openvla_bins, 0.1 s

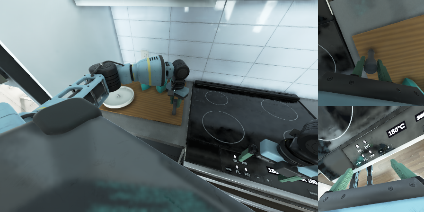R 365 220 379, 0 71 71, 85 37 -37, 110. L 95 -14 618, 1 71 70, -74 -47 49, 34. Base. Head 32 45. Camera 1438, 0 -71 -71

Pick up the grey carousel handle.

128 128 128 128 128 128 255 128 128 128 128 128 128 3 128 128 128 128 128
